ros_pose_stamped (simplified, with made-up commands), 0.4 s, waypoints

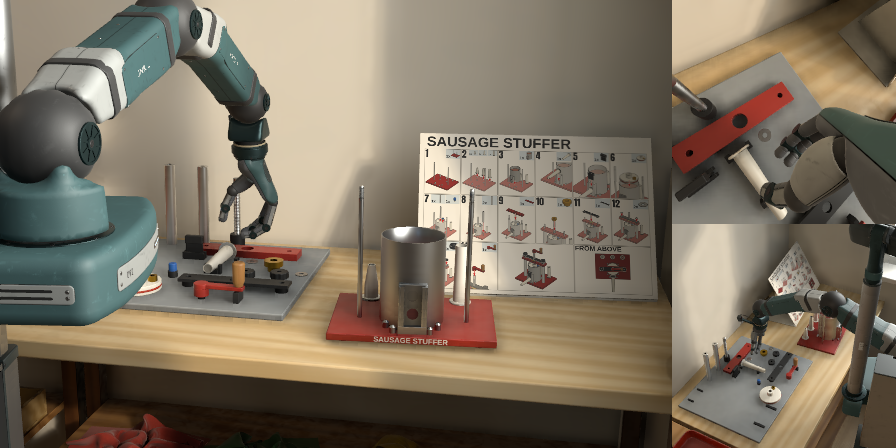R 182 664 949, -58 4 -81, 81 11 -57, 33, tips 15 23 124, 21 71 126, 4 71 125. Base. Camera 411 -1046 1391, -2 97 -25, 100 3 1
pose: {position: {x: 0.1824, y: 0.6635, z: 0.9486}, orientation: {x: -0.639, y: -0.706, z: 0.190, w: 0.239}}
gripper: {position: 0.0334}
thumb: {thumb_x: 0.0152, thumb_y: 0.0225, thumb_z: 0.1241}
index: {index_x: 0.0212, index_y: 0.0712, index_z: 0.1258}
middle: {middle_x: 0.0038, middle_y: 0.0707, middle_z: 0.1253}
base: {forward: 0.0000, left: 0.0000, turn_left: 0.000}

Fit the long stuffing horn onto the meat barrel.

pose: {position: {x: 0.1786, y: 0.6660, z: 0.9175}, orientation: {x: -0.725, y: -0.612, z: 0.205, w: 0.241}}
gripper: {position: 0.0335}
thumb: {thumb_x: 0.0153, thumb_y: 0.0223, thumb_z: 0.1242}
index: {index_x: 0.0215, index_y: 0.0712, index_z: 0.1257}
middle: {middle_x: 0.0038, middle_y: 0.0706, middle_z: 0.1253}
